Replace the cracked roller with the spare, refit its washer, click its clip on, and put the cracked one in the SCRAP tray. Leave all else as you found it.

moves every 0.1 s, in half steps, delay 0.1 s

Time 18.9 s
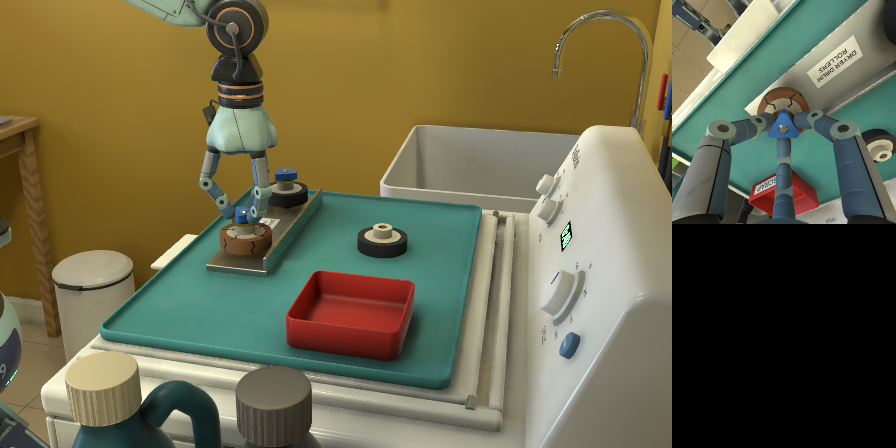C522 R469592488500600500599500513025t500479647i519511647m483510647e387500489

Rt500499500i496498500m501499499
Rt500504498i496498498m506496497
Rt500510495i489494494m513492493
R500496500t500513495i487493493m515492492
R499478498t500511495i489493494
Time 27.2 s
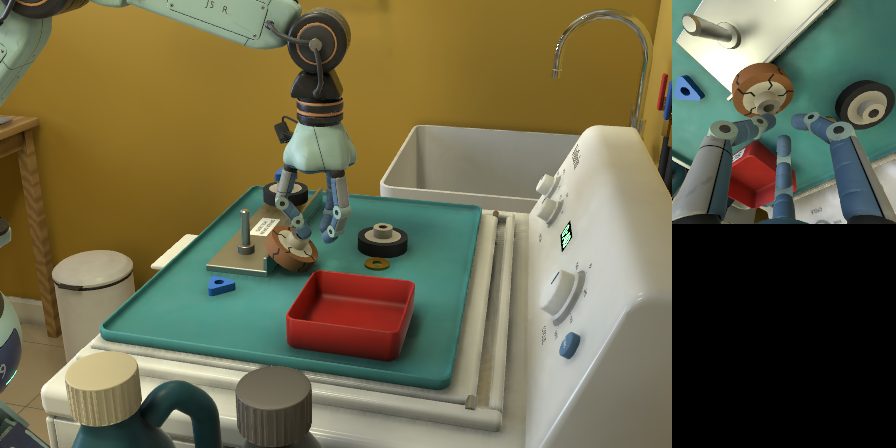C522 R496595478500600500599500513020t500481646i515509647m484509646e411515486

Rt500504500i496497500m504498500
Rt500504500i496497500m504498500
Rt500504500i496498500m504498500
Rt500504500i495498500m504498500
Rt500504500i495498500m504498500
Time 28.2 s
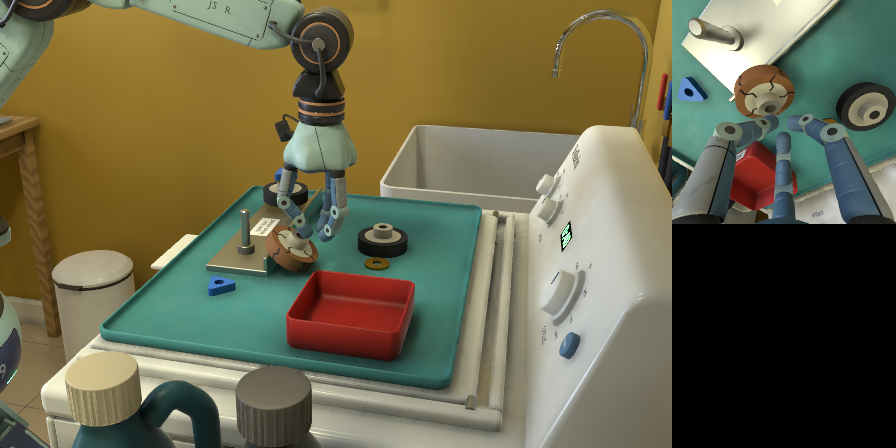C522 R495595478497600501599503513020t500480647i515508646m484509647e412516485

R492492502508500531500
R490494501509500535500
R490500503509502535500
R489512504508502533500
R484526503505500530500t500505500i496498500m505498500
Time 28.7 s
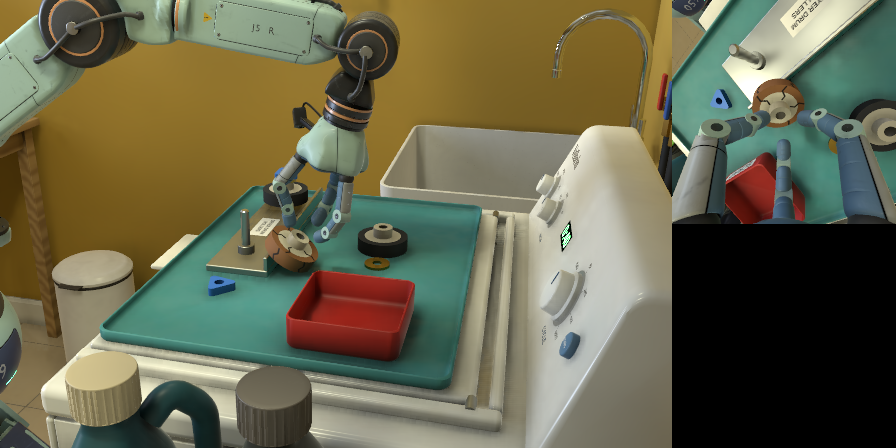C522 R492593479468595508594530513036t500474646i523513647m477513647e424529484

R486526502505500523500
R492518502505500515500t500505500i496498500m505497500
R496510501t500505500i496498500m505497500
Rt500505500i496498500m505497500
Rt500499500i495497500m505497500
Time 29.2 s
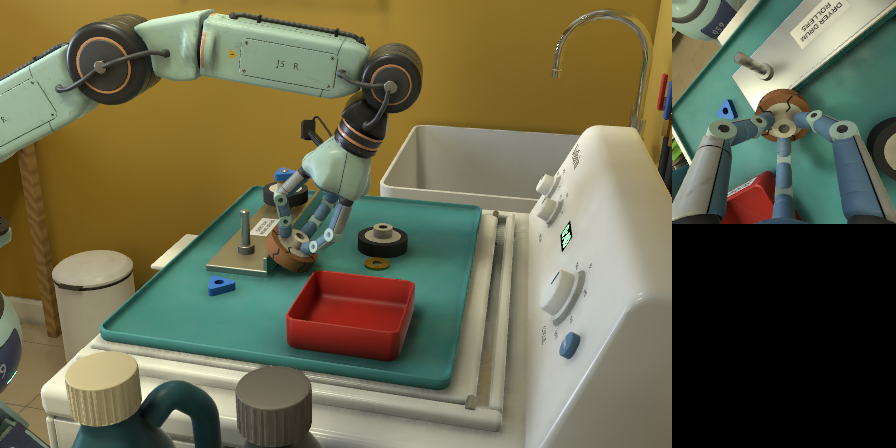C522 R489598480455588511589544515025t500480647i518511647m483510647e431540482

Rt500505498i493496497m507496497
Rt500511495i487492493m514492492
Rt500517492i481490488m519489487
Rm518490488
R504496499498500494500
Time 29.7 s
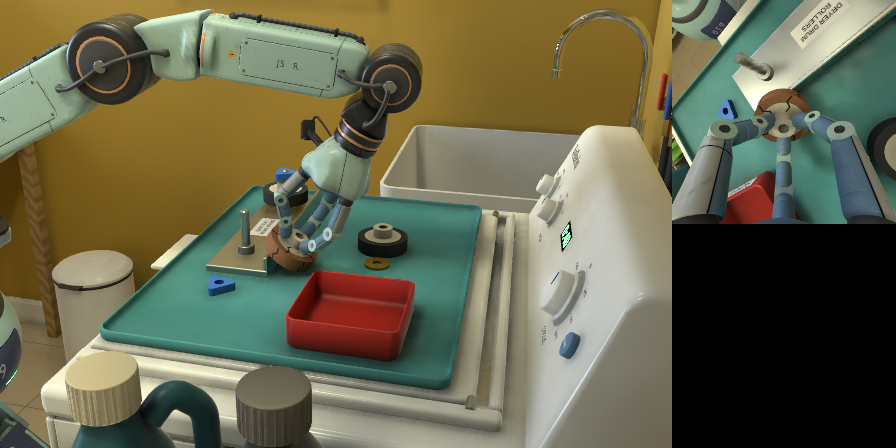C522 R489598480455588511589544515021t500481646i517509646m485509646e431540482

R507490496496500487500
R508488493495500478500t500515493i483490490
R510488491493500473500
R506492487492500469500
R501498485492500467500
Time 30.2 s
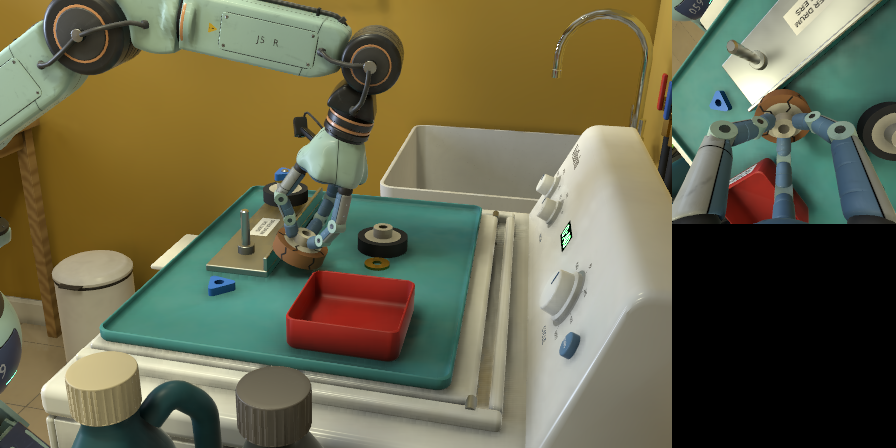C522 R491596478470595507595529513021t500481646i516509646m485509646e426531483

R499502484492500467500
R499504484492500469500
R500506485493500471500
R498510488494500475500
R499514492495500485500
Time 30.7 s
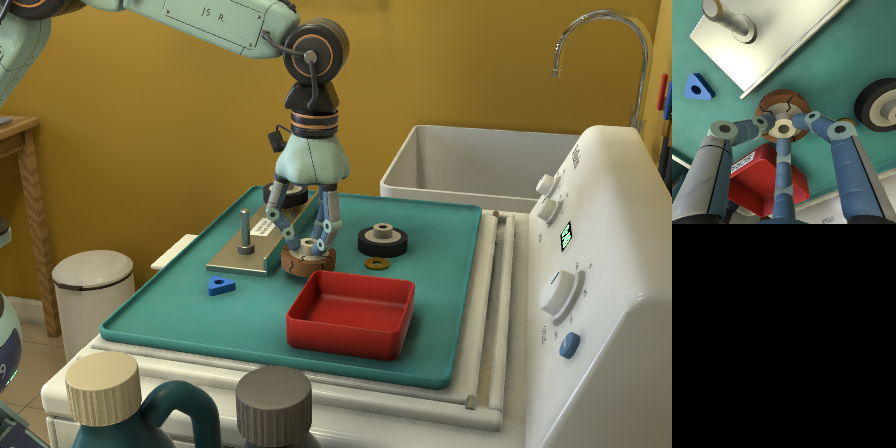C522 R492598473499600500599501512021t500481646i516509646m485509646e411515484

R501518496498500492500
R500514500499500496500
hold
hold
hold
